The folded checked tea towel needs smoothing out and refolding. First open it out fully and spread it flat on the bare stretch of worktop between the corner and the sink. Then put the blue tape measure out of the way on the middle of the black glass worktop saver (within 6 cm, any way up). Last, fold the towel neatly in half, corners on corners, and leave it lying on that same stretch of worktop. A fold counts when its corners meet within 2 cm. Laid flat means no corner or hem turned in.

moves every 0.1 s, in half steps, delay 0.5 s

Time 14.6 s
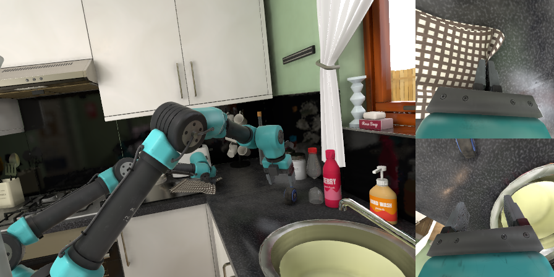C508 R562583479520595525579500439070 L498610596533577555592487462003

R461490400489492509500 L546502410496528511500
R461492400489492507500 L543502411497528509500
R461494400489492507500 L539502412497526509500
R461496400491492508500 L537502411496526511500
R461496400492490506500 L536502409497526509500
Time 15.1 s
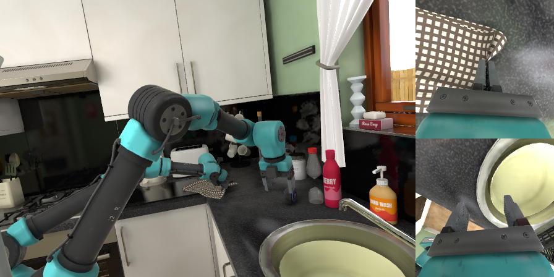C508 R552578452511598515582499443070 L514611575542580543577494437003

R462496402492490506500 L531502409497524509500
R464496409492492506500 L527502408497522509500
R466498414492492504500 L529504404497522509500
R473498436495494502500 L523502409497522509500
R484498461495496502500 L517502407494520511500
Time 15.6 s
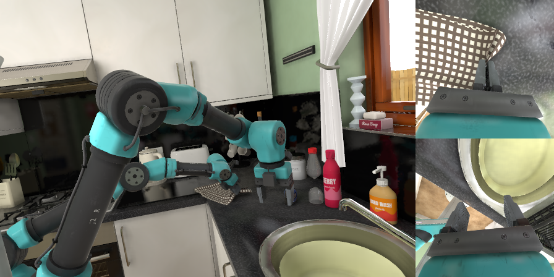C508 R541576424504600507586500449070 L526612550543585530559498419003

R492498480 L512500405496518511500
L507504405496518511500
L502504403495518513500
L497504404495514513500
L493504404496512511500
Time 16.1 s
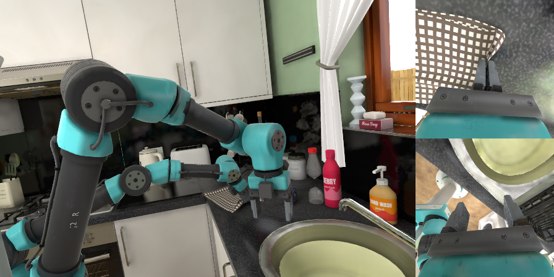C508 R533575403501600501590500456070 L533612525540590518541500409003

L488504405497510509500
L485502408497510508500
L483504414497508508500
L487502434498504506500
L490502454499502504500
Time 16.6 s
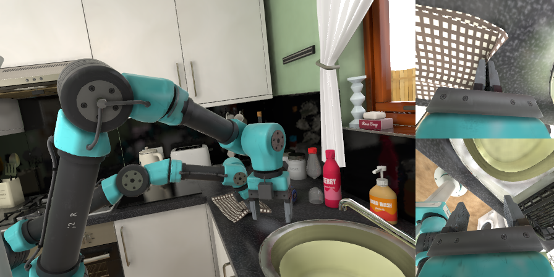C508 R533575401500600500590500456070 L535613498532594509527500404003

L495500479
hold
hold
hold
L500502500500500500533
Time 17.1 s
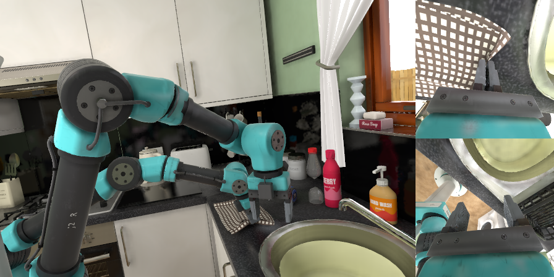C508 R533575401500600500590500456070 L532614477526596505520500402003

L502506494
L502508488
L503506484
L504502482
L504500482
L503500486
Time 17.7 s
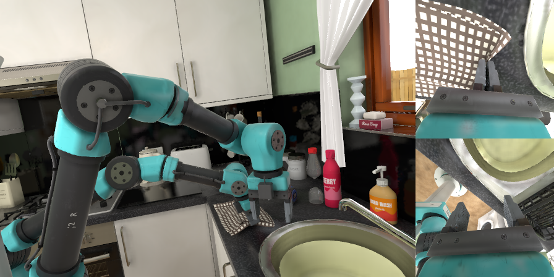C508 R533575401500600500590500456070 L531614475526596505520500402008

L501500490
hold
hold
hold
L500482500
